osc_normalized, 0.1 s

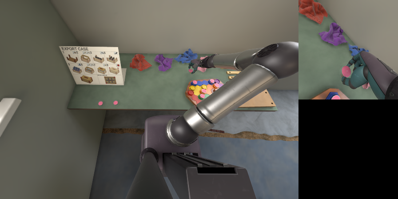R 571 -196 132, 0 1 -100, 96 29 1, 20, tips 15 22 124, 15 70 125, 6 45 67, -10 41 59, -21 41 54. Base. Camera 2 152 798, 41 0 -91, 0 -100 0

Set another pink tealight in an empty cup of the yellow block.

[-0.089, -0.126, -0.005, 0.000, 0.000, 0.000, 0.90, 0.000, 0.000, 0.000, 0.000, 0.000, 0.000, 0.000, 0.000, 0.000, 0.000, 0.000, 0.000, 0.000, 0.000, 0.000, 0.000, 0.000, 0.000]
